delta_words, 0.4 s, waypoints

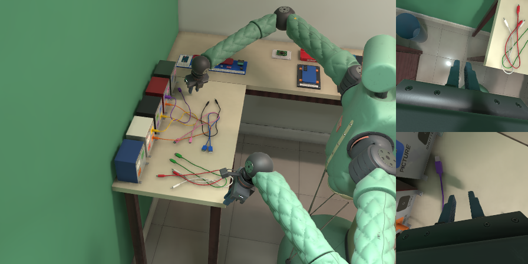R -9 1319 1733, -16 94 31, 90 0 44, 28. L 113 1167 916, -42 90 8, 18 0 98, 12. Base. Camera 1366, 1 68 73, 100 -1 0

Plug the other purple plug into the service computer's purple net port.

R left 66 down 2 away 43 tipaway 8 ccw 4 tipleft 4 L right 0 B500500500
